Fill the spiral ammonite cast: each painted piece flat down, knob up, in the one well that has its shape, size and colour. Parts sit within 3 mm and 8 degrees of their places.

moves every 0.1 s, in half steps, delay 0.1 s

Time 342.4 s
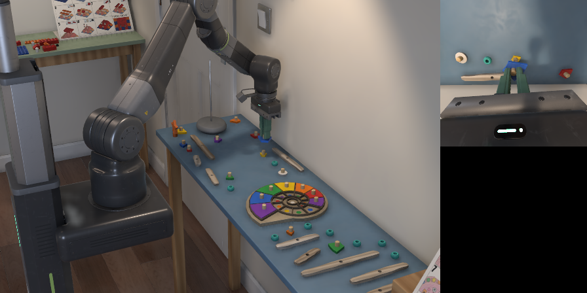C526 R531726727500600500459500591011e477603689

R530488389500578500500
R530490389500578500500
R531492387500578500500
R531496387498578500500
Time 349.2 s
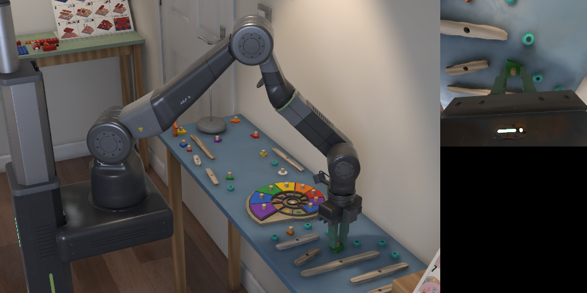C526 R568741597500600500581500559026e513611618

R498498500500500500474
hold
hold
hold
hold
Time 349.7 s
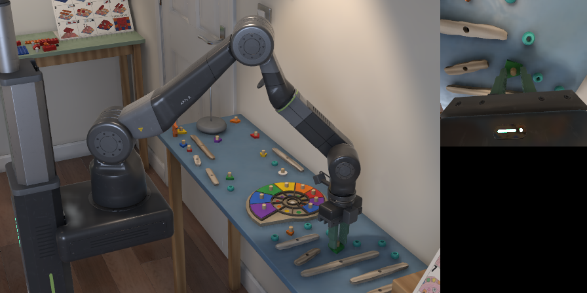C526 R568741596500600500581500559023e513611618

hold
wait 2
R498480502
R495464503500498500500
R490454513500488500500
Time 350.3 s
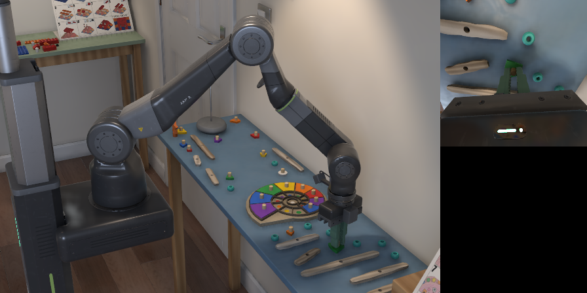C526 R568740596500600500581500559011e513610618

R484454526500476500500
R472458552500462500500
R461466575500450500500
R455478586498436500500
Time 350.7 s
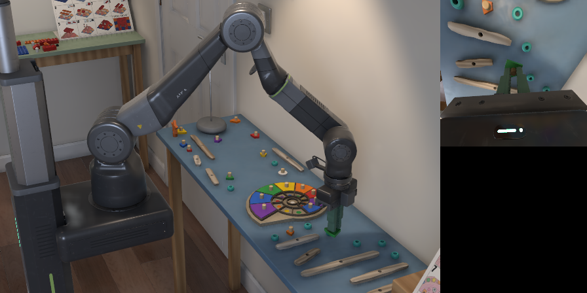C526 R565731603500600501569499572011e507602622

R452488590500424500500
R452498590500420502500
R455504586500422502500
R461510575500432500500
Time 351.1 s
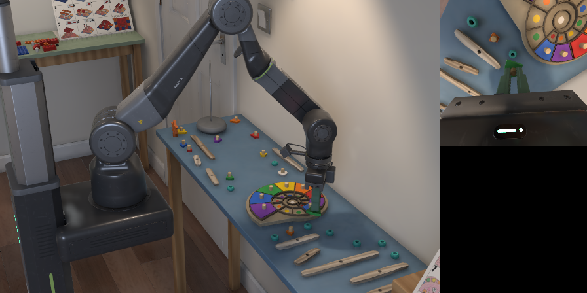C526 R555728622500600500521500598011e500596633

R467516558502446500500
R478518539502462500500
R486514524500474500500
R492508511500486500500
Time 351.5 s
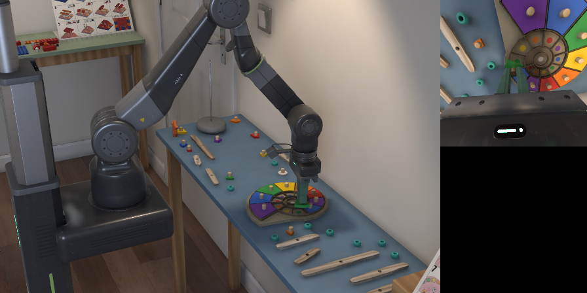C526 R549731635500600500479500598011e498595641

hold
hold
hold
R498498500
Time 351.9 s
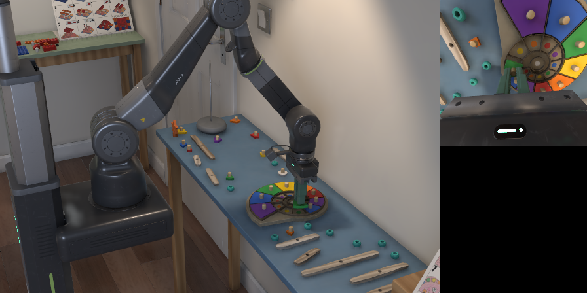C526 R548732637500600500473500596011e499596642

R498502500
R498508500
R498510500
R498510500
R498510500
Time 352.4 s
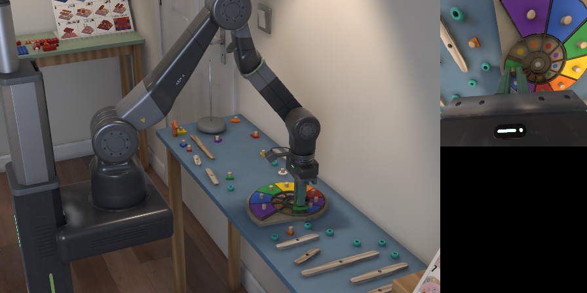C526 R548734637500600500473500596011e500597642

R498510500
R498508500
R498508500
R498510500
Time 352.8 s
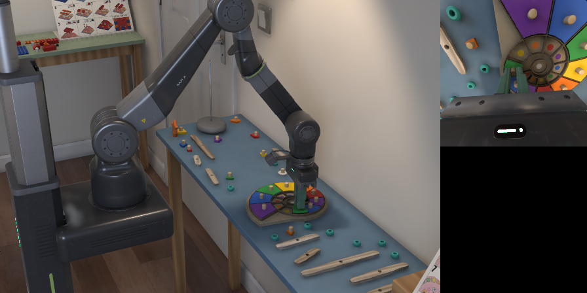C526 R548736636500600500473500596011e501598643

R498510502500500500510
R498506502500500500508
R498500500
hold
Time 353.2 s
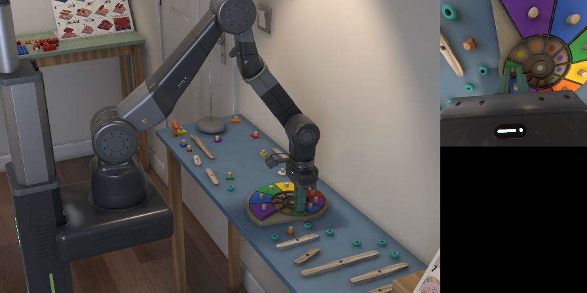C526 R548738637500600500473500596011e502599643

hold
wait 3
R498480500
R497462504
R489448517
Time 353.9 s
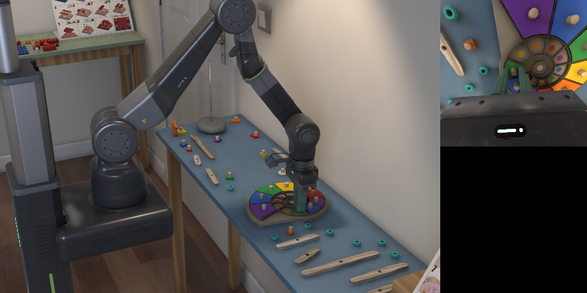C526 R548737636500600500473500596019e501598643

R477444535500498500507
R458446563500496500500
R440454588500494500500
R434464604500492500500
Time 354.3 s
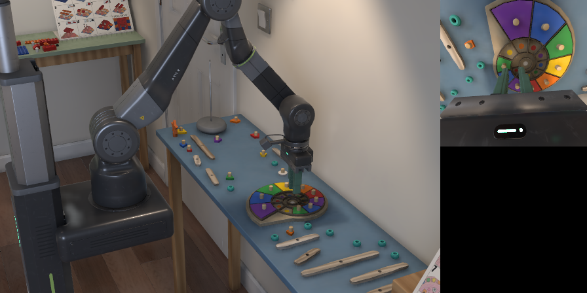C526 R543726644500600500472500596019e491590646

R432472605500492500500
R432478605500492500500
R430482607502492500500
R430486607502492500500
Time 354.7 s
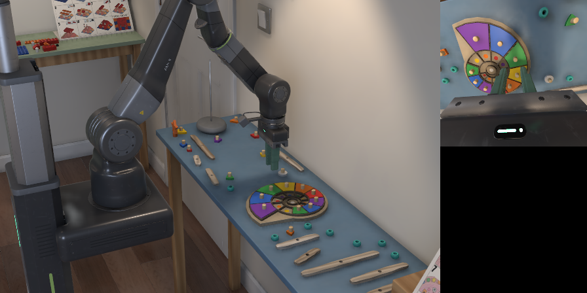C526 R529719667501600499466501594026e478584656

R430488607502492502500
R432490607502492502500
R432492607500492500500
R430494607500492500500
